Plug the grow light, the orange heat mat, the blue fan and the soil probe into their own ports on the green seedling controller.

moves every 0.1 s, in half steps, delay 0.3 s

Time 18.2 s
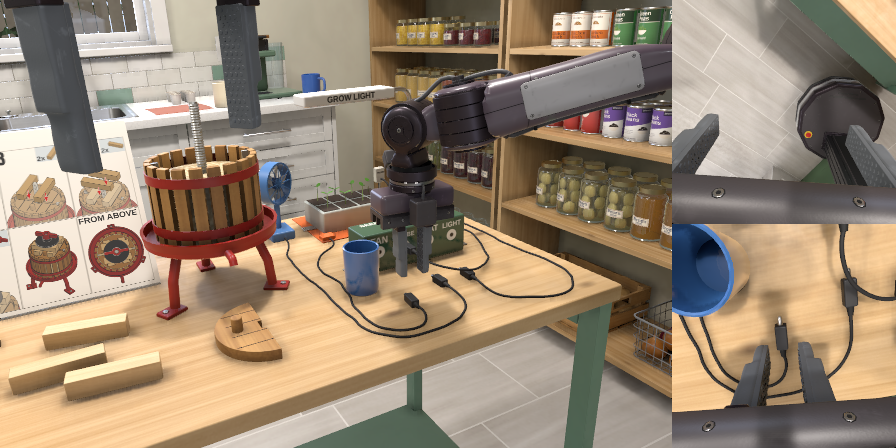C520 R524591433500600500595500532024e608513411 L477517326500600500552500586110e514415270

hold
R502514501
R502532501e487496506
R502538501
R503536503
R502528501
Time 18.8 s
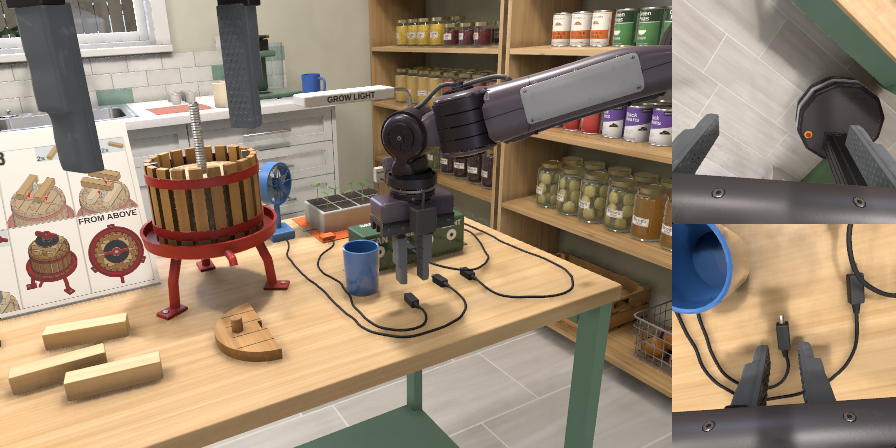C520 R524593432500600500595500532024e607513410 L477517326500600500552500586110e514415270

R504518500e492498510
R503506499e496500509
hold
R502498501
R502498501500500500476
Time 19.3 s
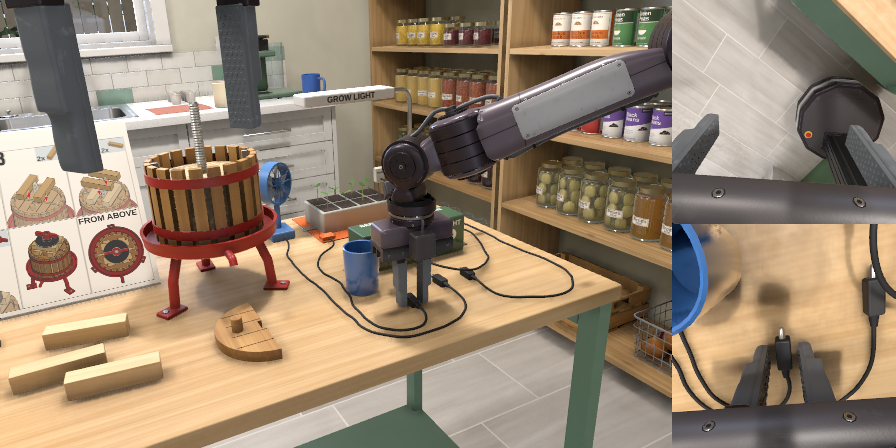C520 R523602432500600500595500532024e605512411 L477517326500600500552500586110e514415270

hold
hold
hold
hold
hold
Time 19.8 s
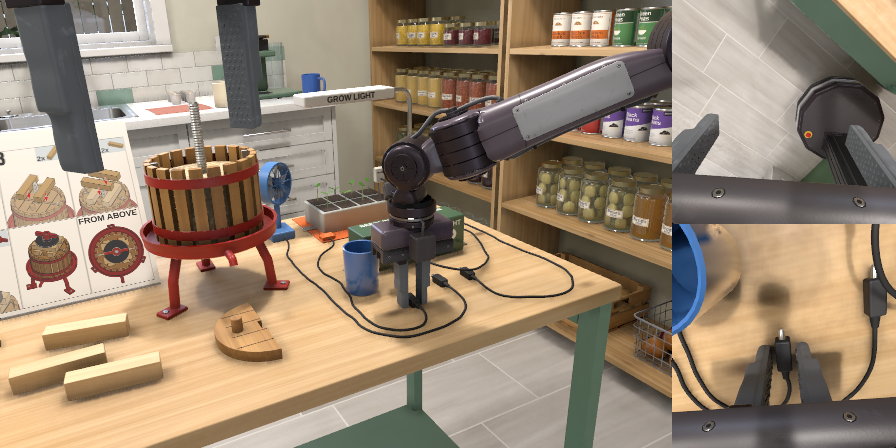C520 R523602432500600500595500532013e605512412 L477517326500600500552500586110e514415270

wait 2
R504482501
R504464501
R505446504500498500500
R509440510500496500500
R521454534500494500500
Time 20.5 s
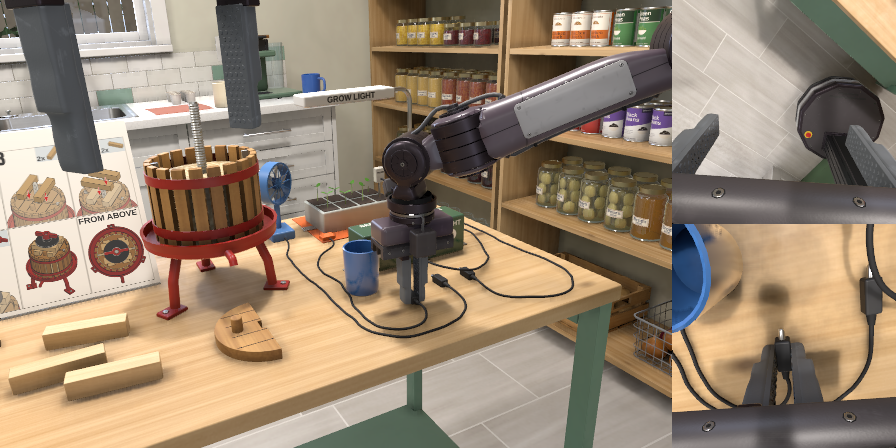C520 R524599432500600500595500532012e606512412 L477517326500600500552500586110e514415270

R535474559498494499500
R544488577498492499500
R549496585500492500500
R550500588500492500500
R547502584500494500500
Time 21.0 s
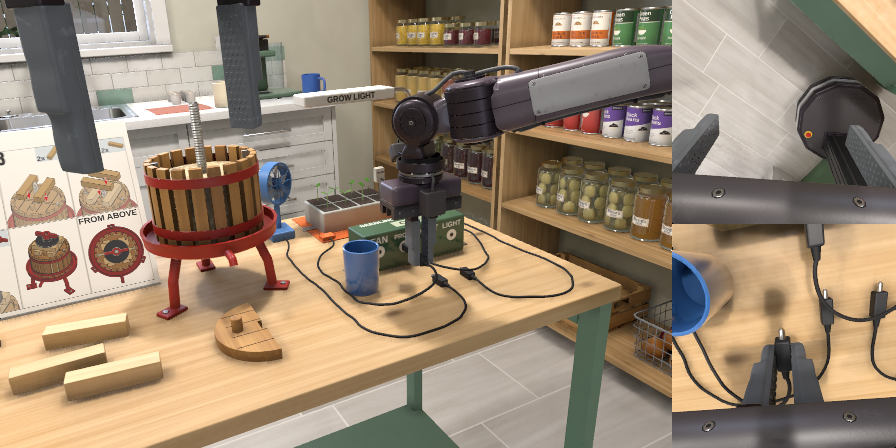C520 R529588441500600500593500537012e612514413 L477517326500600500552500586110e514415270

R536516563500494500500
R522526543502494501500
R508526529
R499518519
R499508508
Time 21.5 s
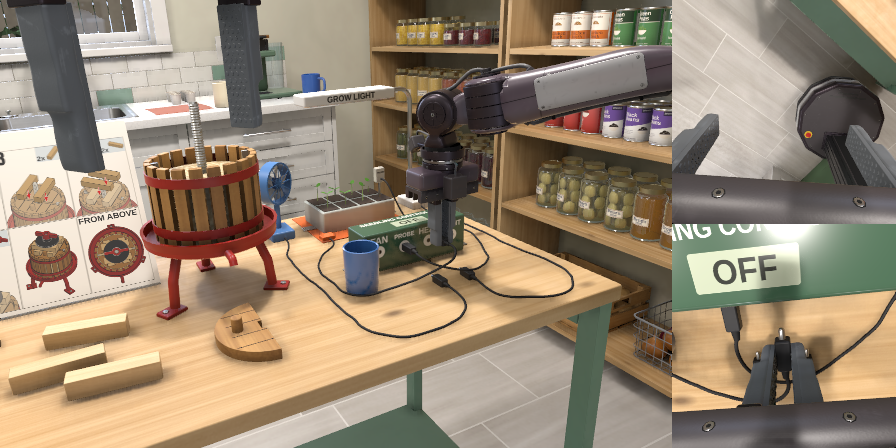C520 R540590461500600499591500542012e616514417 L477517326500600500552500586110e514415270

R501502503
hold
hold
R500496504
R496496511
R495498513
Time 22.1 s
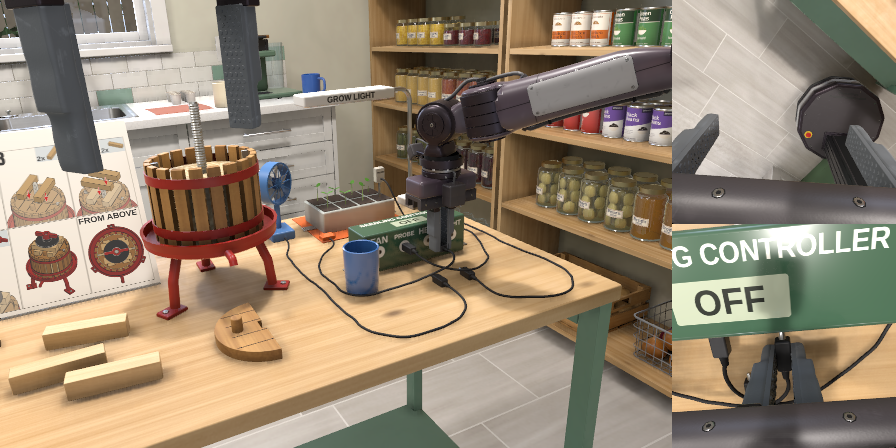C520 R540594465500600500590500544012e614514419 L477517326500600500552500586110e514415270

R498500512
R498498512
R495496513
hold
R498496510
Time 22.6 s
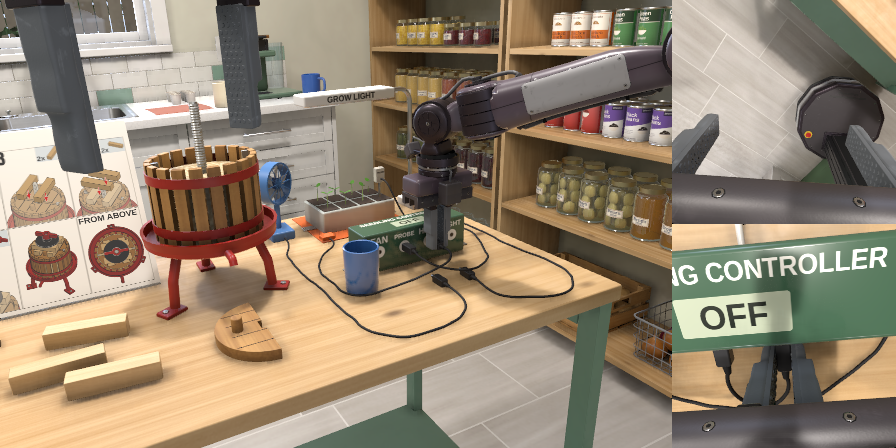C520 R539594467500600500590500544012e612513420 L477517326500600500552500586110e514415270

R498496510503500503500
hold
R498496510
R497498514
R493498519
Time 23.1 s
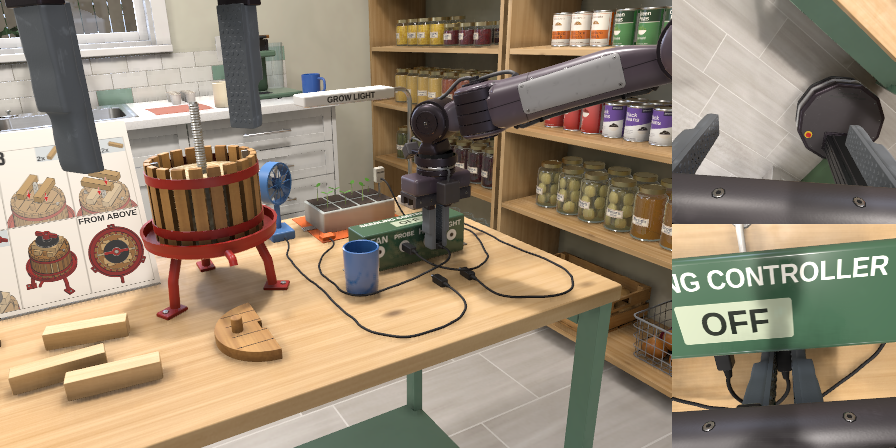C520 R538594468501600499590500544012e611513421 L477517325500600500552500586110e514415270

R492498521506502502500
R491498522
hold
R495498518503500503500
R499498508501500503500
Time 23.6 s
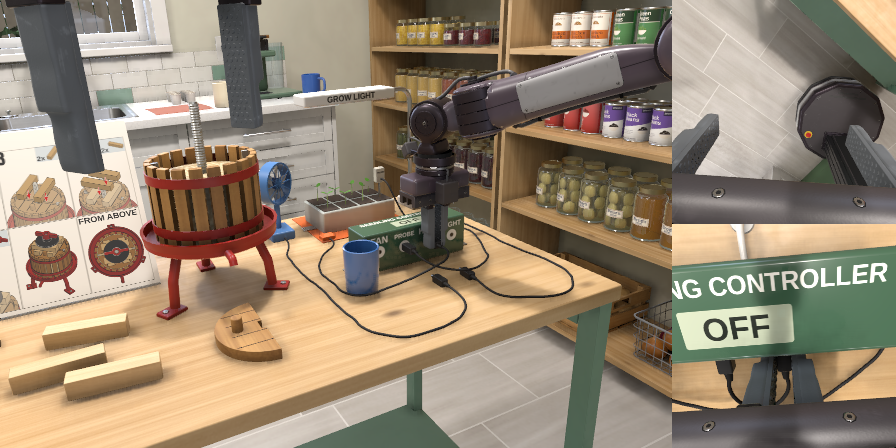C520 R538594469500600500590500544012e610513422 L477517325500600500552500586110e514415270

R504498501499500502500
R504498500
hold
R504498500
hold
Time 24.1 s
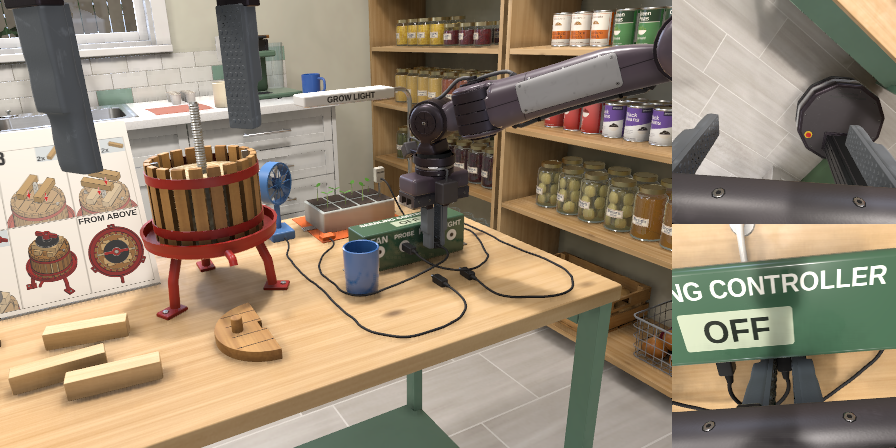C520 R538594469500600500590500544012e610513422 L477517326500600500552500586110e514415270

R504498500500500500512
hold
hold
hold
hold
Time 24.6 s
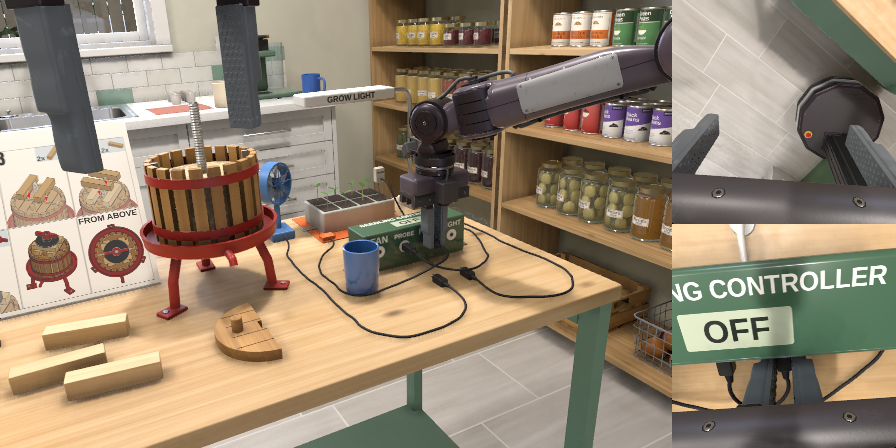C520 R538594469500600500590500544012e611513421 L477517326500600500552500586110e514415270

hold
hold
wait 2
R503482499500502500500
R507466494500504500500
R521466474500506500500
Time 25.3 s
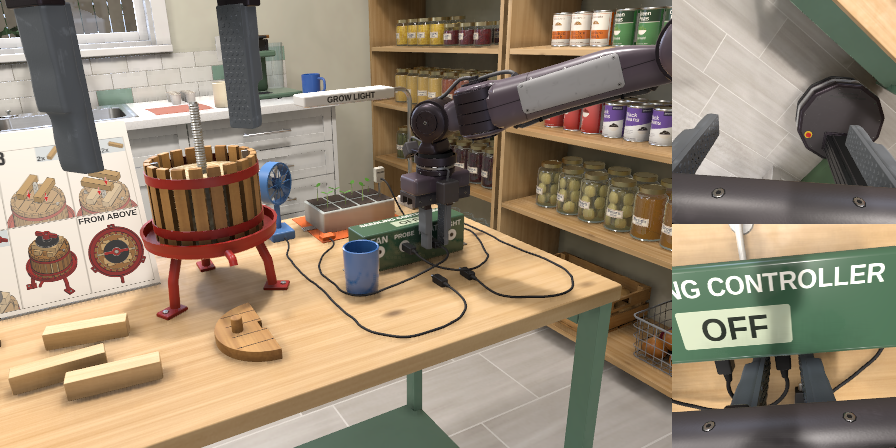C520 R538594469500600500590500544024e611513421 L477517326500600500552500586110e514415270

R536474452500506500500
R548492437500508500500
R550510436500508500500
R537520454
R519524477500502500500
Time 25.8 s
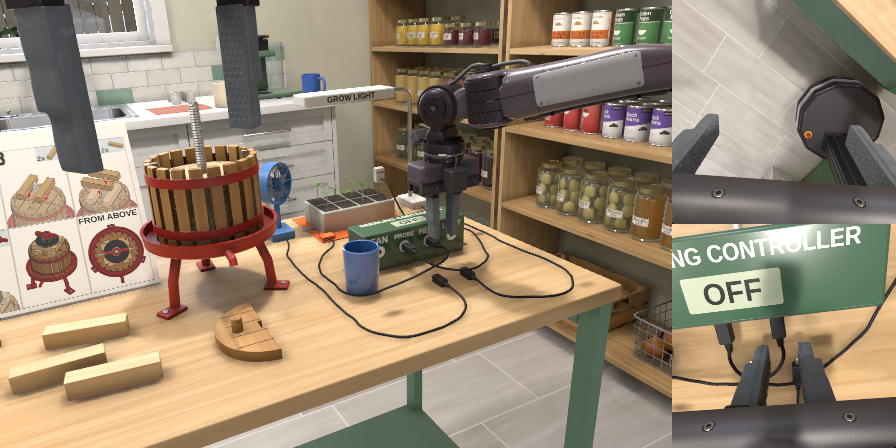C520 R542587463500600500592500540024e618514416 L477517326500600500552500586110e514415270

R507516492
hold
hold
hold
hold
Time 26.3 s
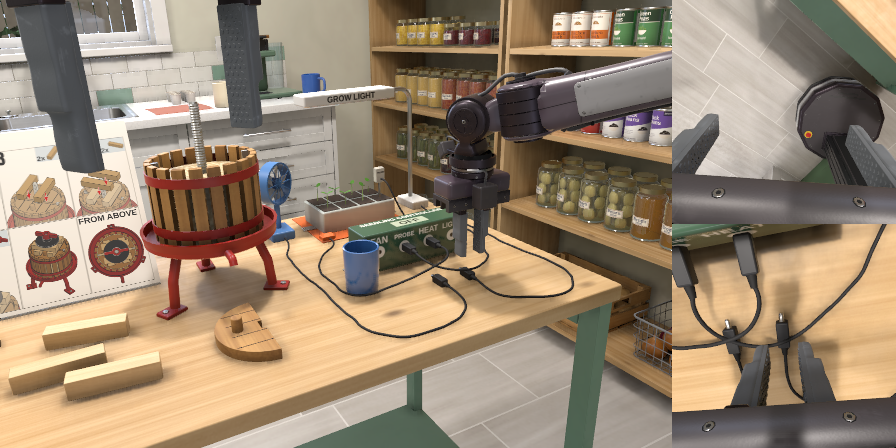C520 R550592453500600500593500536024e627515410 L477517326500600500552500586110e514415270

hold
R509500486
R514504473
R513514473
R509528482
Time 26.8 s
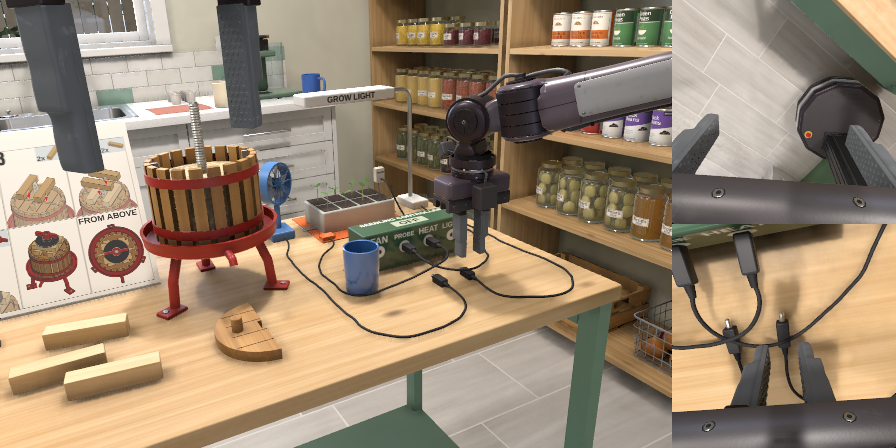C520 R550592452500600500593500536024e627515410 L477517326500600500552500586110e514415270

R505542491
R501546503
R495530518
R491512529
R492502527
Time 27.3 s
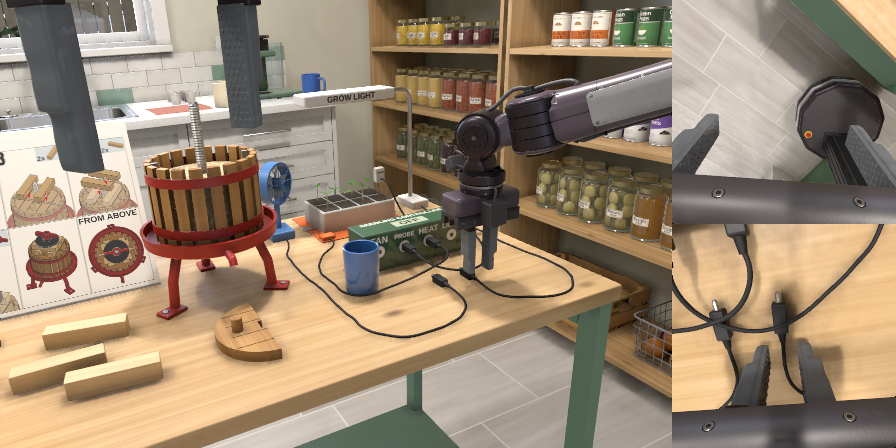C520 R552596447500600500593500536024e629515408 L477517326500600500552500586110e514415270

R495498519
hold
R501498503
R502500501499500502476
hold
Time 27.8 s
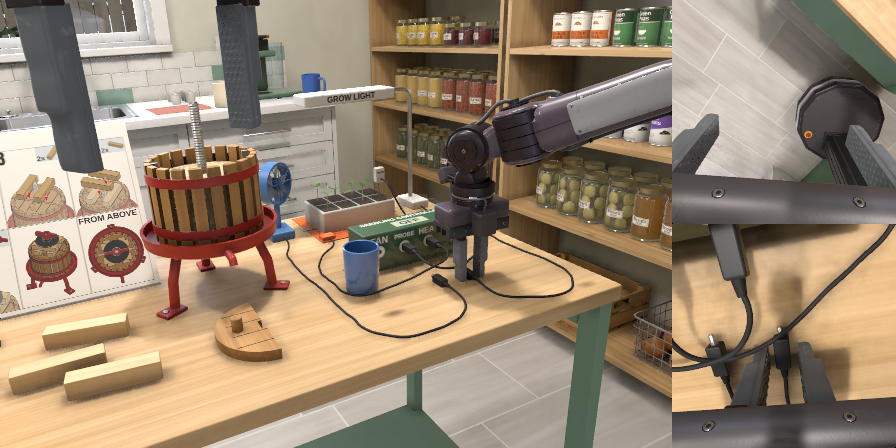C520 R550602453500600500593500536024e624515411 L477517326500600500552500586110e514415270

R502498501500500500500
R502498501
hold
hold
hold
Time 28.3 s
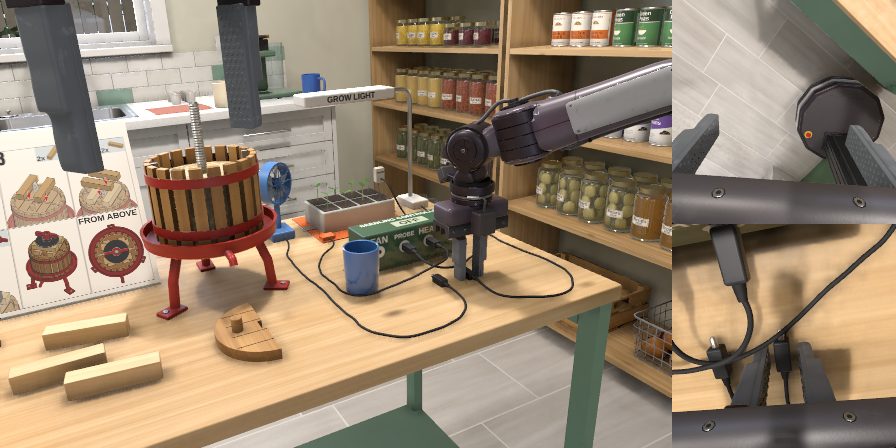C520 R550602453500600500593500536024e623515411 L477517326500600500552500586110e514415270

hold
R509496482
R515492465
R521486457500498500500
R519476460
R513456477500496500500
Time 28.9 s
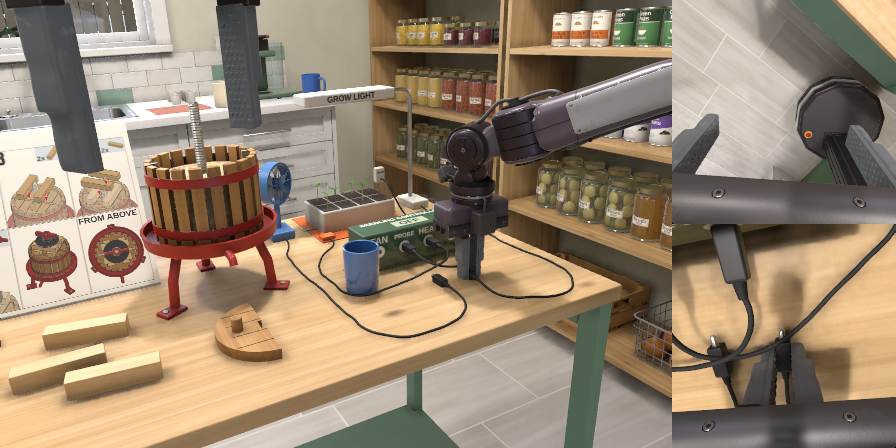C520 R550602452500600500593500536012e624515410 L477517326500600500552500586110e514415270

R504442500500496500500
R501450532498496499500
R500468562498494499500
R497484587500494500500
R498498595500496500500
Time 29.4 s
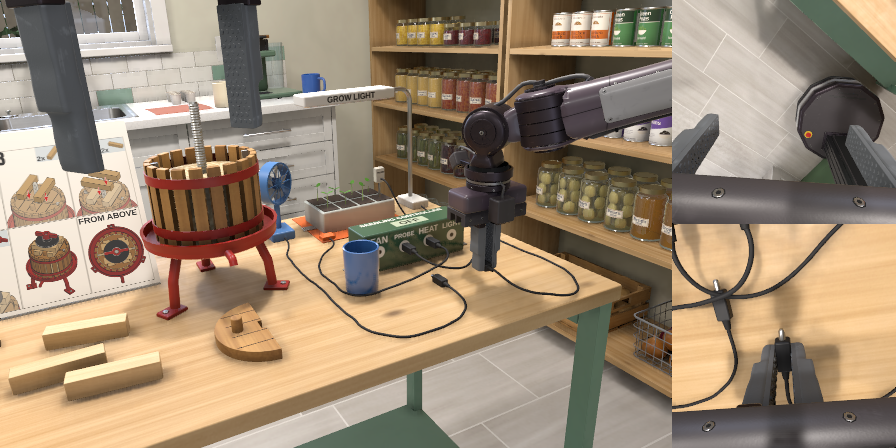C520 R553592444500600500592500539012e633515407 L477517326500600500552500586110e514415270

R498512583500496500500
R497524559
R496526537
R497520520
R499510508
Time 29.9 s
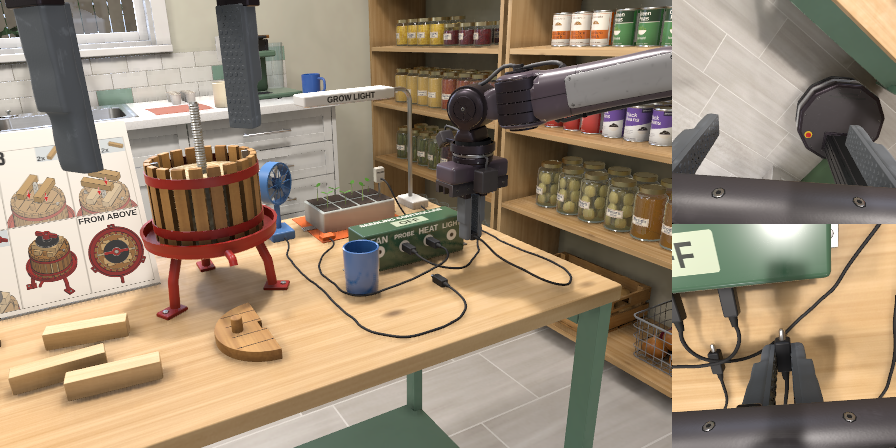C520 R552590465500600499590500543012e624515413 L477517326500600500552500586110e514415270

hold
hold
R500500504
R496498509
R495498513
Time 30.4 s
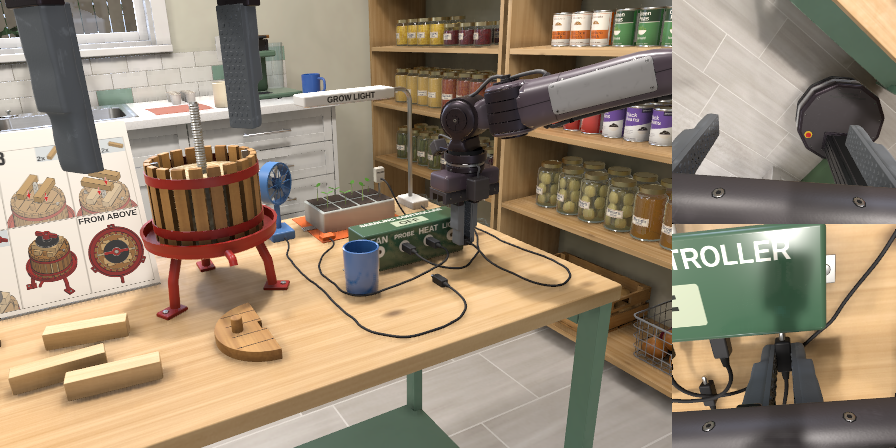C520 R551594471500600500590500543012e620515417 L477517326500600500552500586110e514415270

R497498514
R497498514501500503500
R497498514
hold
R498498510
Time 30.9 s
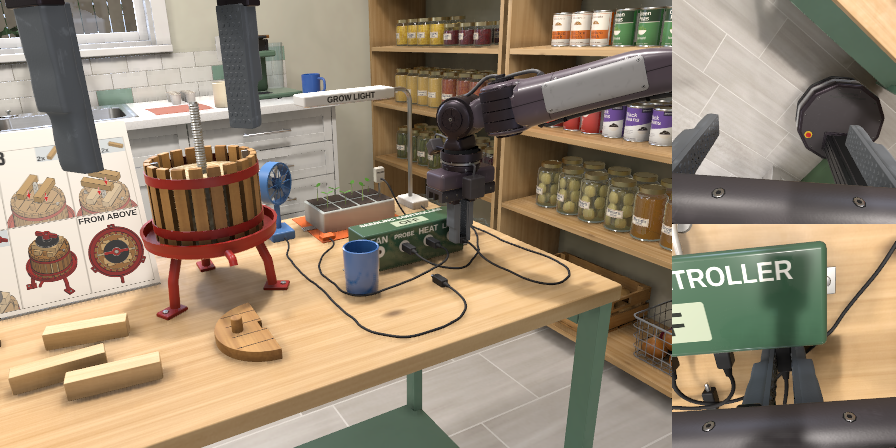C520 R550594473500600499590500543012e618514418 L477517326500600500552500586110e514415270

R498498510504500501500
hold
hold
R498498512
R495500518
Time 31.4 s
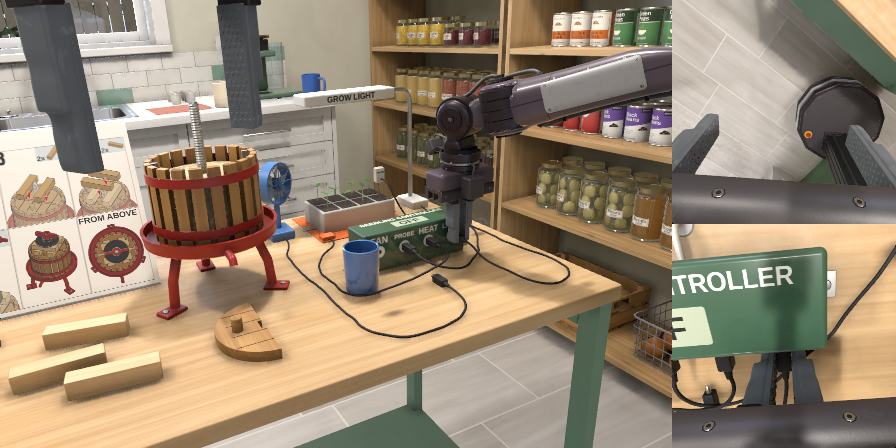C520 R550594474500600500590500544012e617514419 L477517325500600500552500586110e514415270

R493500519
R495500519504500501500
R495500518
R496500516
R499500508501500503500
R504500500499500502500
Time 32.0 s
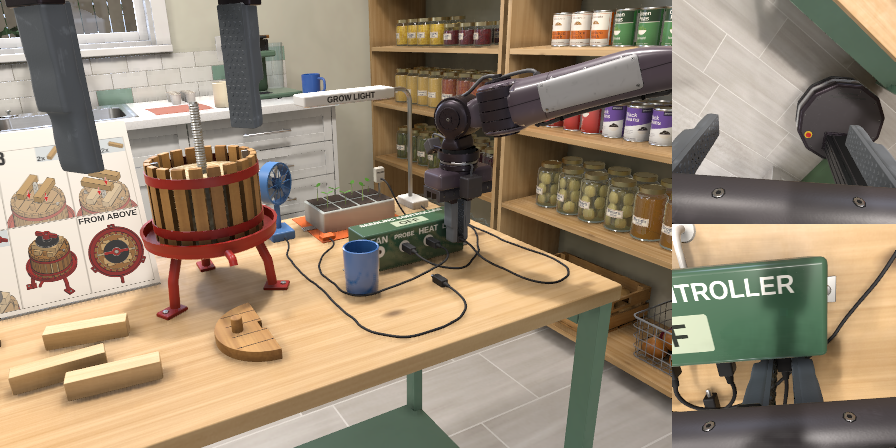C520 R549594475500600500590500544012e616514420 L477517325500600500552500586110e514415270

R505498498
hold
hold
R504500500500500500512
hold
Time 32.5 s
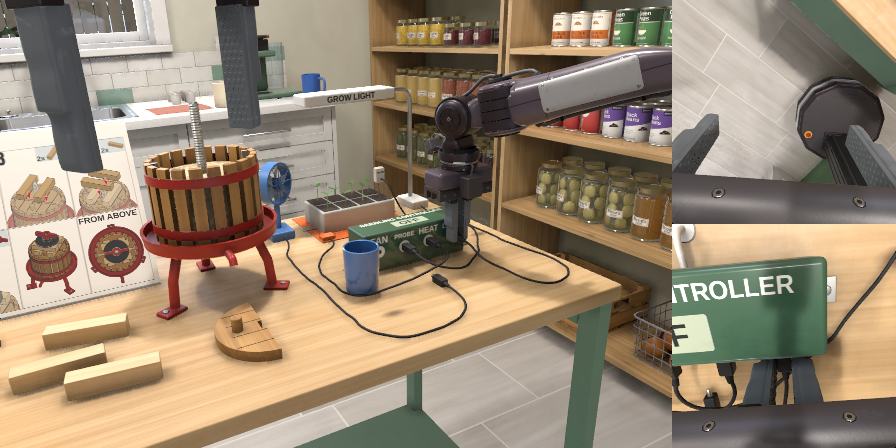C520 R549594475500600500590500544012e617514419 L477517326500600500552500586110e514415270

hold
hold
hold
R503498499
hold
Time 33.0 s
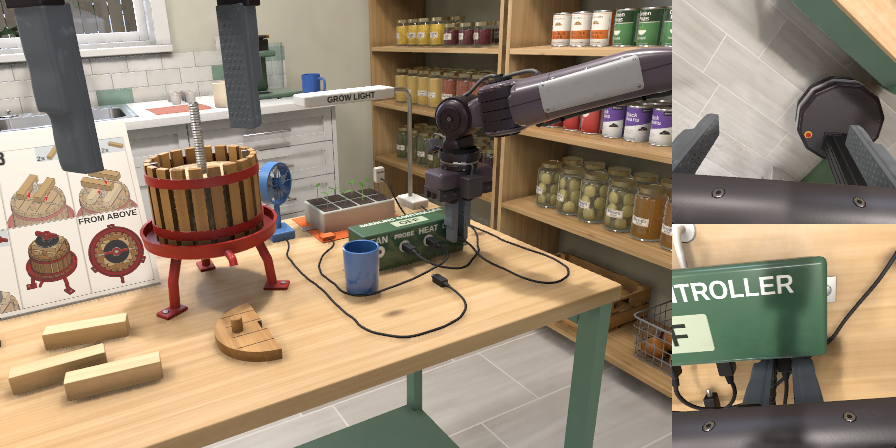C520 R549594475499600500590501544012e617514419 L477517326500600500552500586110e514415270

hold
hold
hold
R502482501
R500468496
R491466473500502500500
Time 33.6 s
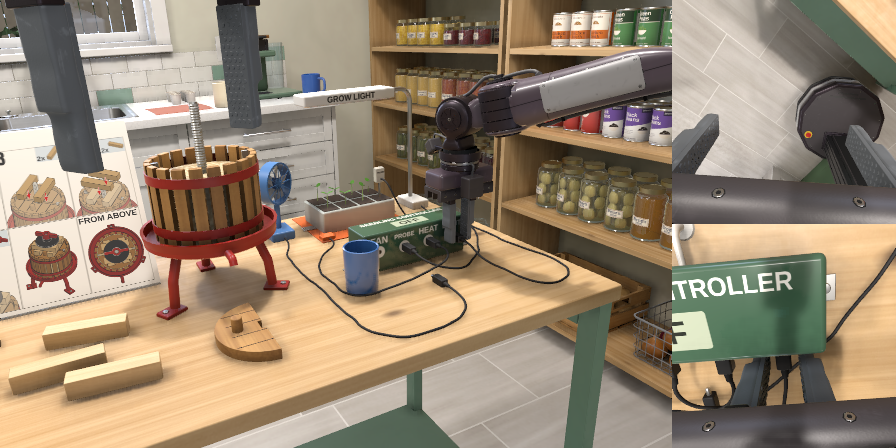C520 R549594474500600500590500544024e617514419 L477517326500600500552500586110e514415270

R483474450
R471486429
R464496414
R464506414500502500500
R468514426
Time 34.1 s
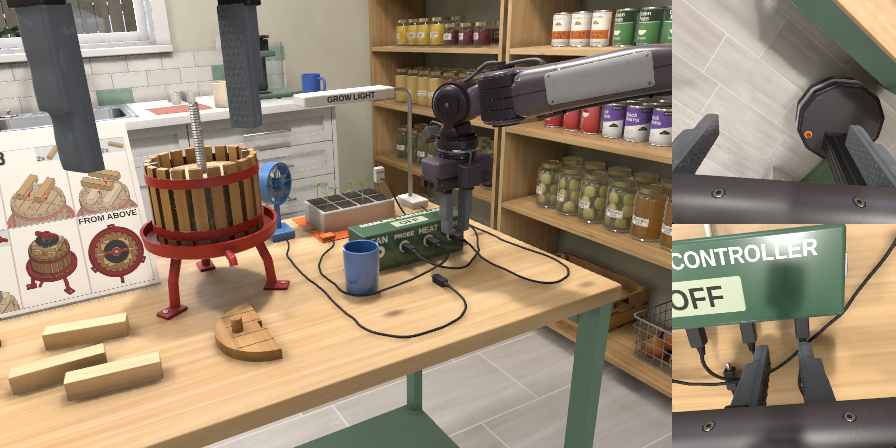C520 R546587467500600500590500543024e619515416 L477517326500600500552500586110e514415270

R480520452
R491522477
R499514491
hold
hold
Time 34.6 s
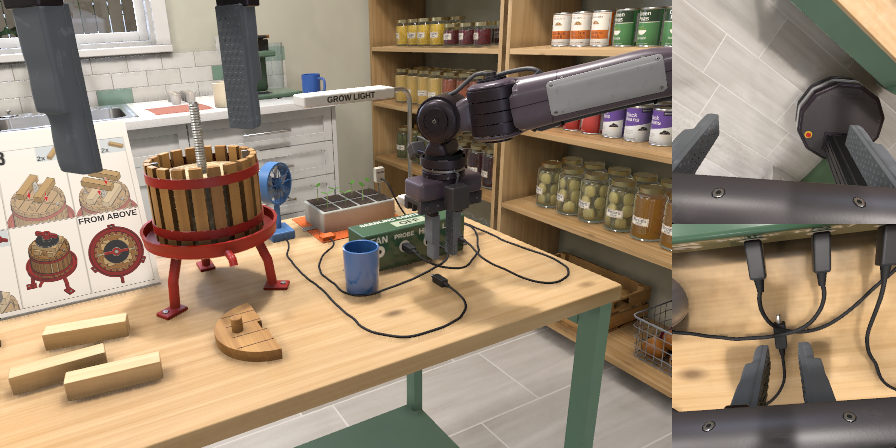C520 R538590448500600500591500542024e619515413 L477517326500600500552500586110e514415270

R502498501
R503498499
R507504494
R509512486
R509528488
R504540495e490498509
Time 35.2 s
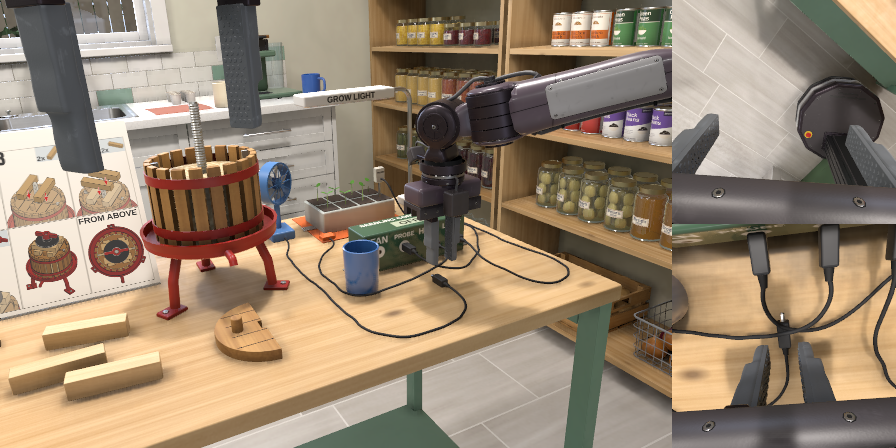C520 R537592447500600500591500542024e618515413 L477517326500600500552500586110e514415270

R501538503e484498513
R498530510
R498516512
R495502513
R499498508
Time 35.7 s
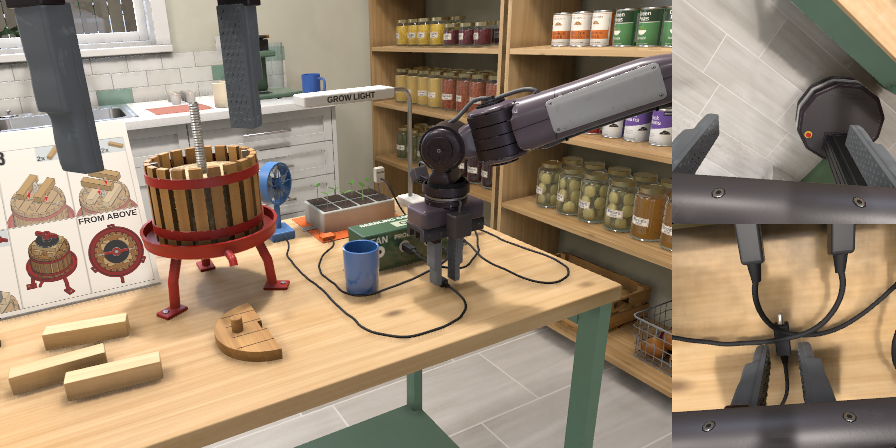C520 R538601445500600500591500542024e618514413 L477517326500600500552500586110e514415270

hold
hold
R501498503500500500476
hold
hold
hold
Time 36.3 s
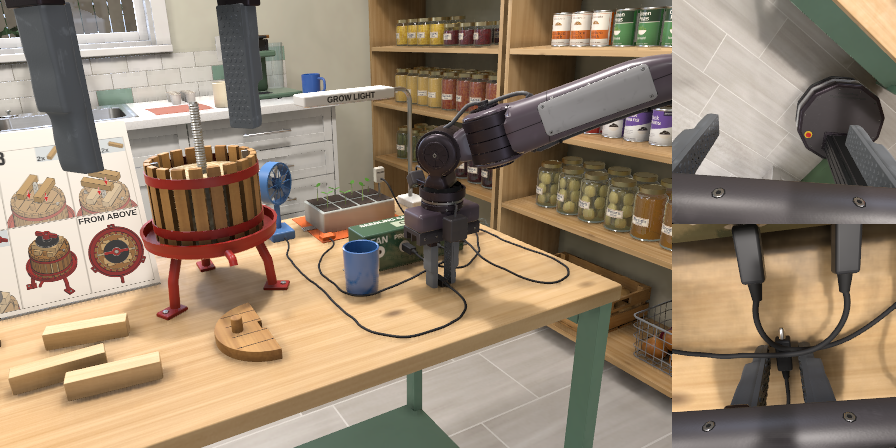C520 R537602447500600500591500542024e615514414 L477517326500600500552500586110e514415270

hold
hold
hold
hold
R509494486
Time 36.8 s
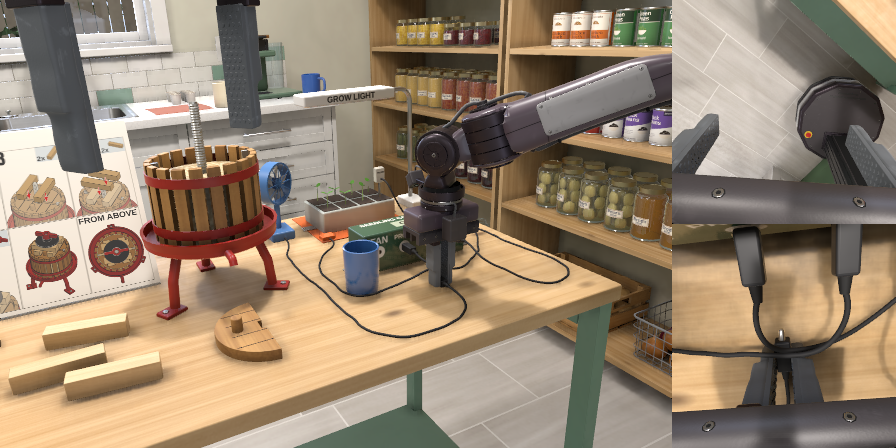C520 R537602448500600500591500542012e615514414 L477517326500600500552500586110e514415270

R515488472
R518478470
R513466477
R504454489
R493446502
R467456519500498500500
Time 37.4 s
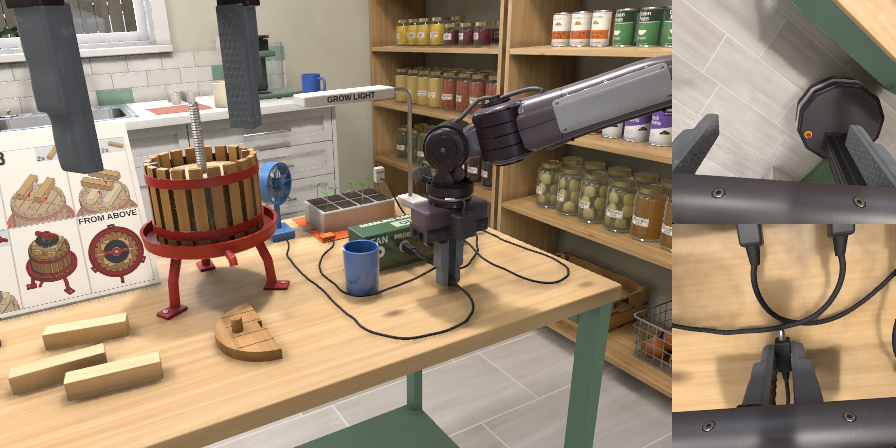C520 R539598443500600500591500542012e619515412 L477517326500600500552500586110e514415270

R443476532
R426490538
R421500538
R440514533500498500500
R463524524
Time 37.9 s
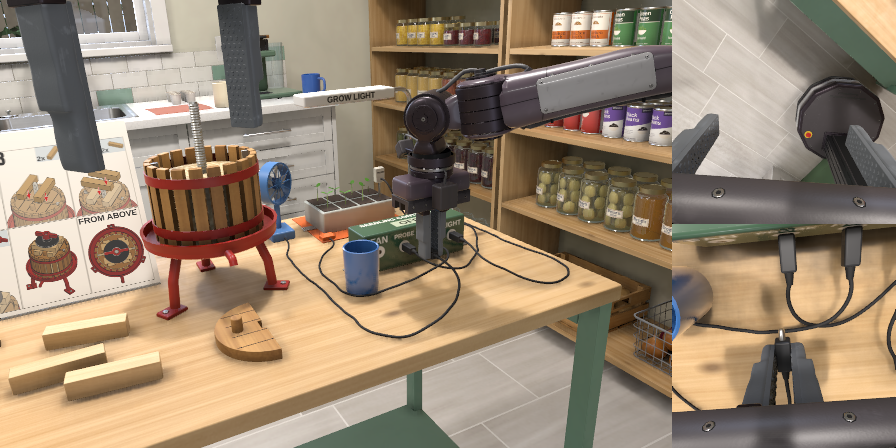C520 R530588446500600500590500543012e616514414 L477517326500600500552500586110e514415270

R482524519
R494516515
R502508507
hold
hold
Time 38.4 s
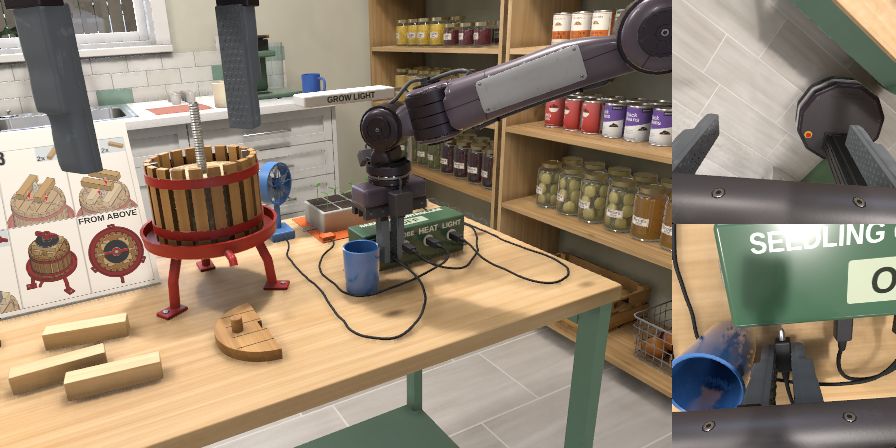C520 R518593454501600500590499544012e598509421 L477517326500600500552500586110e514415270

hold
R500498506
R496496511
R495496513
R497498514
R497498514
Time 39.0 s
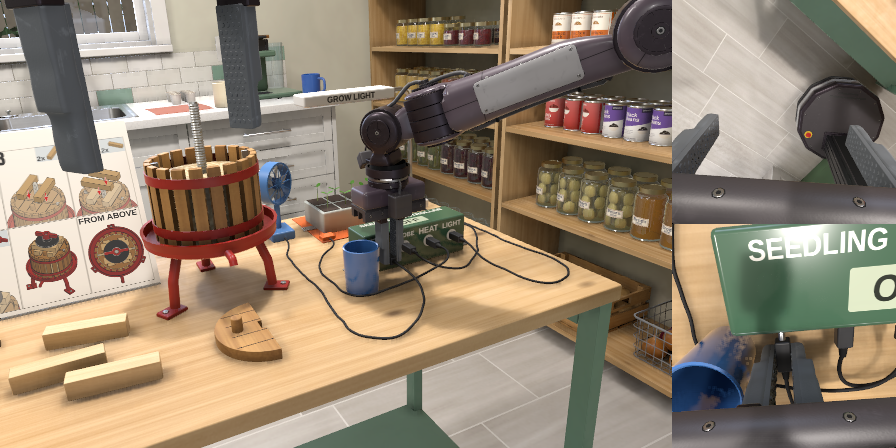C520 R517594455500600500590500544012e596508422 L477517326500600500552500586110e514415270

R497496514501500503500
R497496514
hold
hold
R494498515
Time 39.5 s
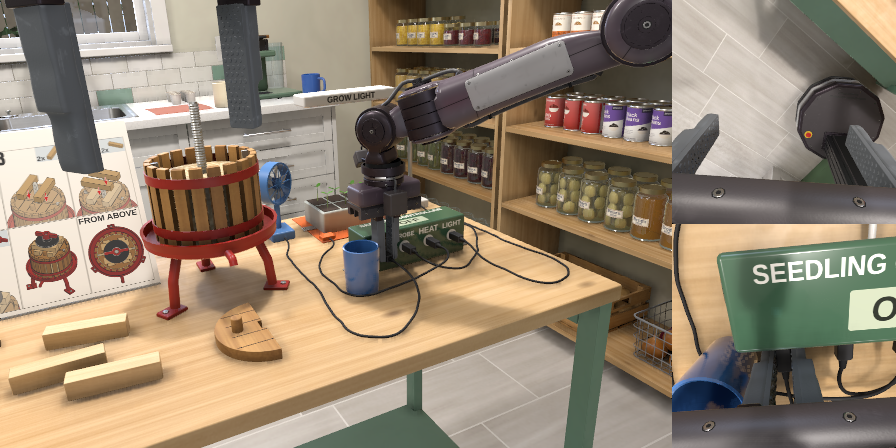C520 R516594457501600499590500544012e594507424 L477517325500600500552500586110e514415270

R492498521505502504500
R491498524
R489498528505500504500
hold
R492498521
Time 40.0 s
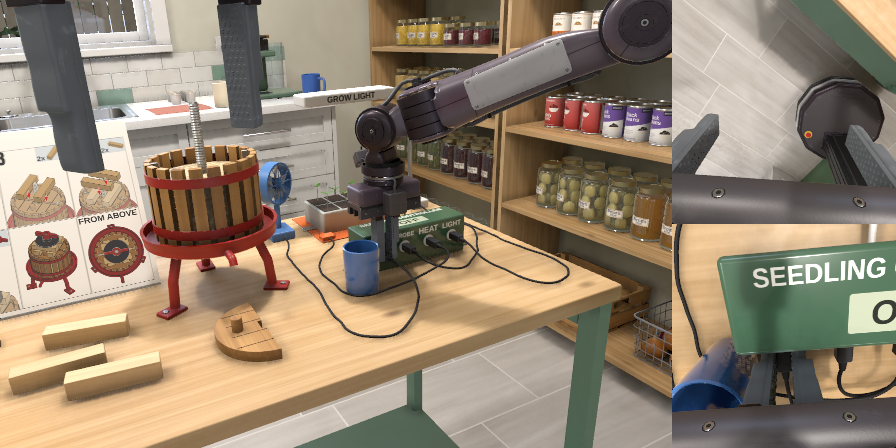C520 R516594457500600499590500544012e593506424 L477517325500600500552500586110e514415270

R498498510503502503500
R503498499502502501500
R505496498500500500500
hold
hold
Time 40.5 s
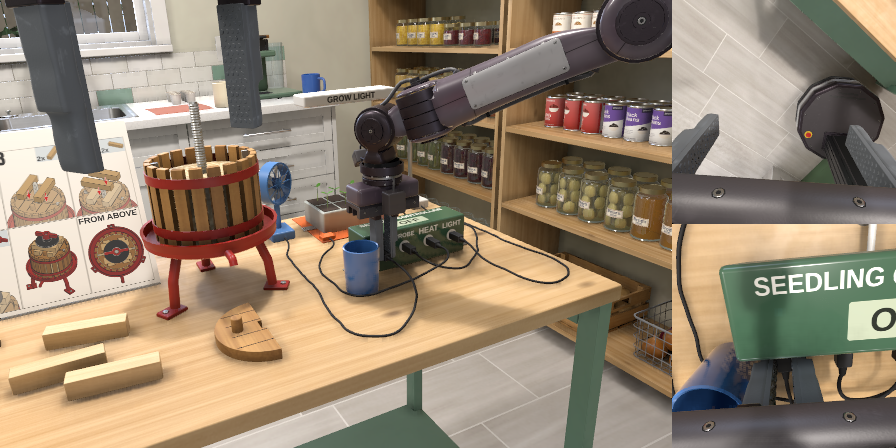C520 R515594458500600500590500544012e592506425 L477517325500600500552500586110e514415270

hold
R504498500500500500512
hold
hold
hold
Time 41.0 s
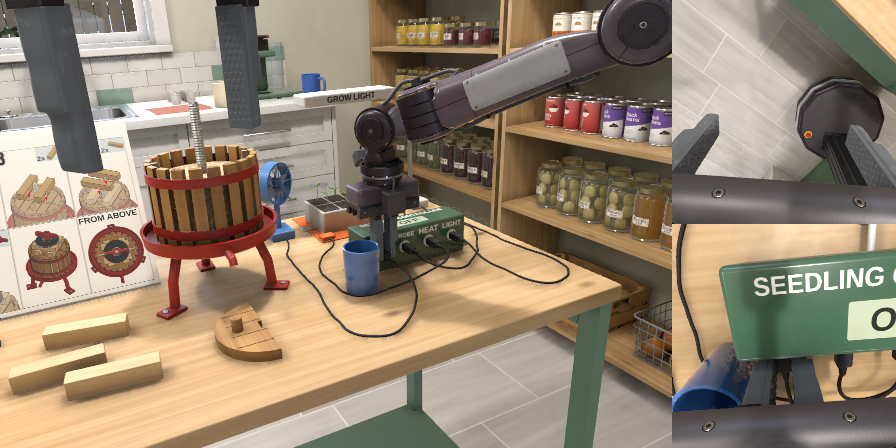C520 R515594458500600500590500544012e593506424 L477517326500600500552500586110e514415270

hold
hold
R502496501
R502482501
R504462500
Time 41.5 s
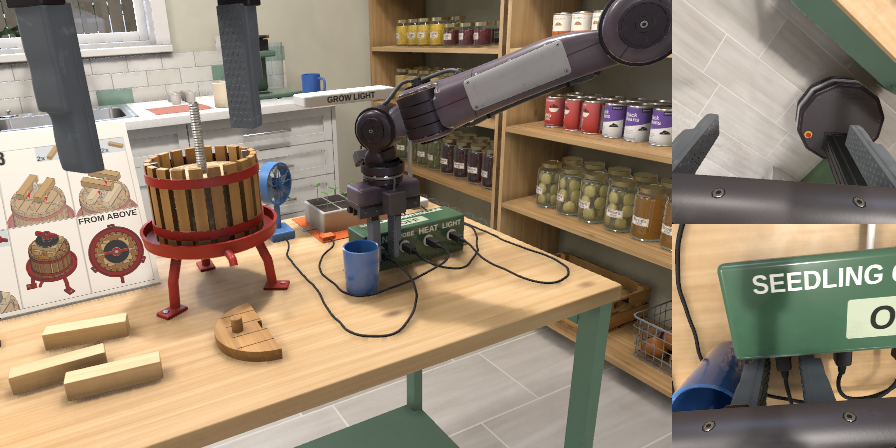C520 R516594458500600500590500544024e593506424 L477517326500600500552500586110e514415270

R511436500
R515414499500500500536
R527406497
R536408496500500500500
R544418497
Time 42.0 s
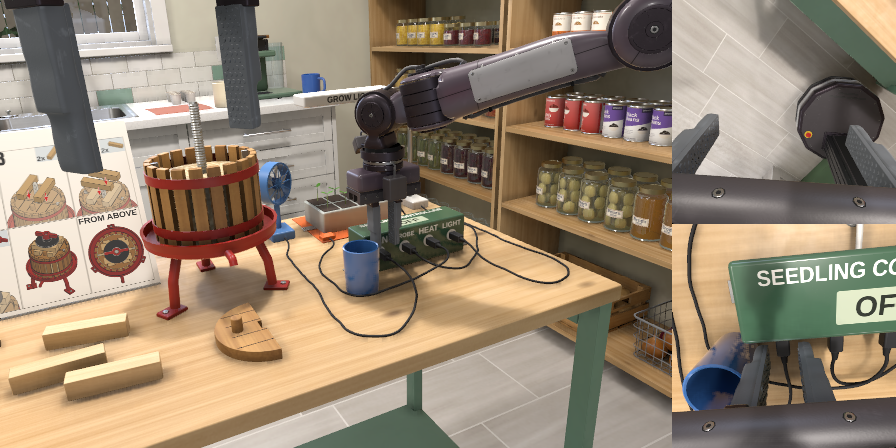C520 R516588458500600500590500544024e597508423 L477517326500600500552500586110e514415270

R546430496
R538452495
R527472497
R515486501
hold
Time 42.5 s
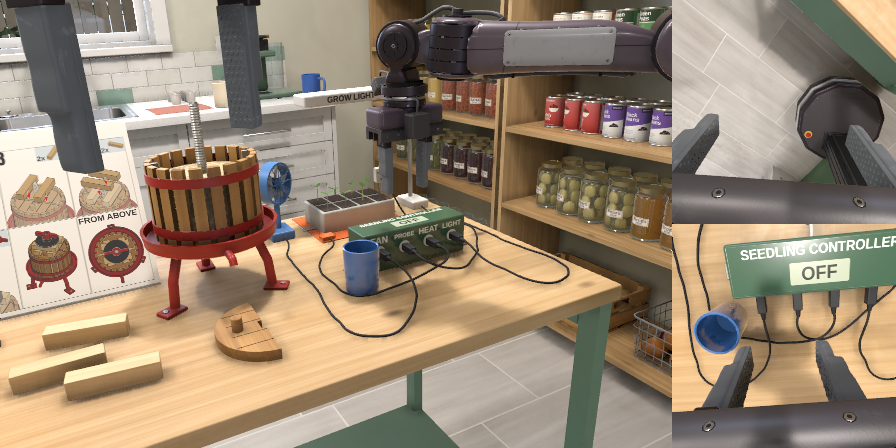C520 R525563457500600500590500544060e609512420 L477517326500600500552500586110e514415270

hold
hold
R504500500
hold
hold
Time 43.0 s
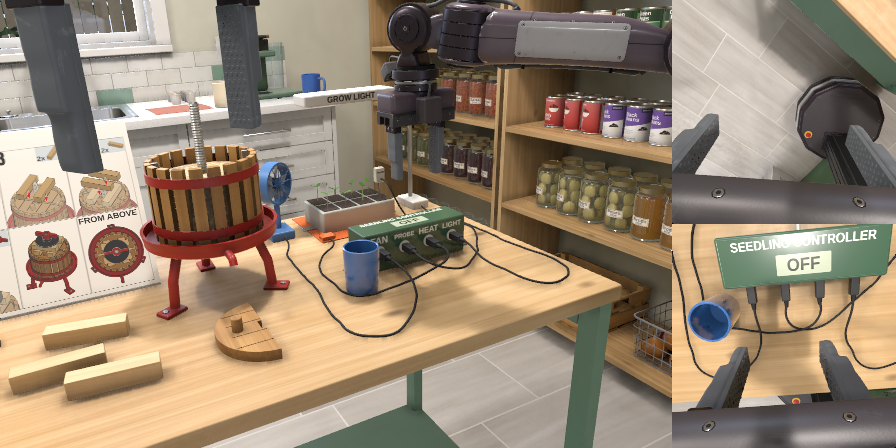C520 R529559457500600500590500544060e611513420 L477517326500600500552500586110e514415270

hold
hold
hold
hold
hold
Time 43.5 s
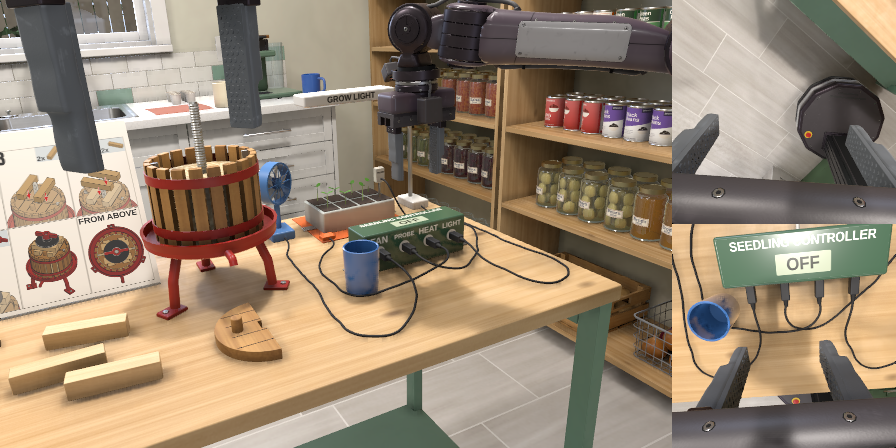C520 R529559457500600500590500544060e611513420 L477517326500600500552500586110e514415270

hold
hold
hold
hold
hold
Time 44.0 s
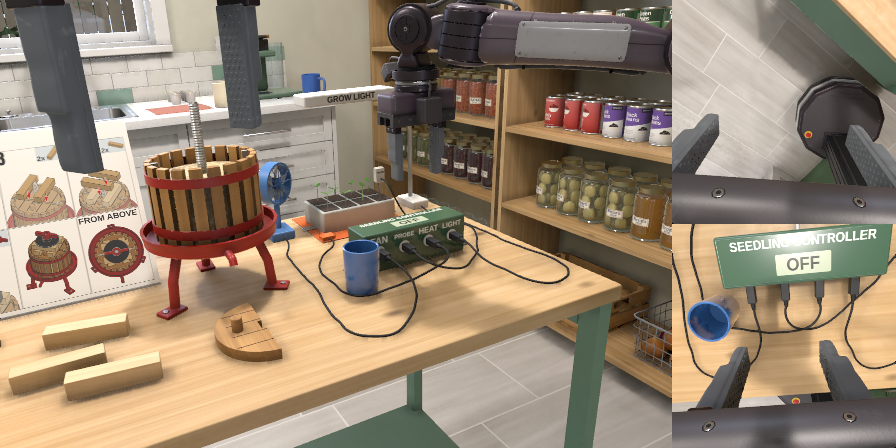C520 R529559457500600500590500544060e611513420 L477517326500600500552500586110e514415270

done
